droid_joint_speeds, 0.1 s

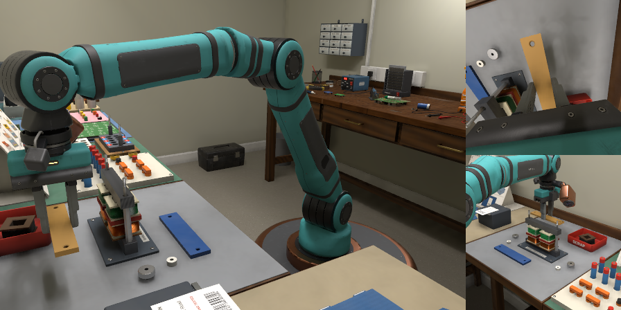R joints -1 29 65 0 85 108, 941 19 97, 0 0 -100, 96 -28 0, 31. Base. Camera 1139 605 390, -68 -67 -31, -70 71 1

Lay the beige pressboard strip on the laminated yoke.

[0.05, -0.21, -0.01, 0.00, 0.22, -0.05, 0.75, 0.000, 0.000, 0.00]
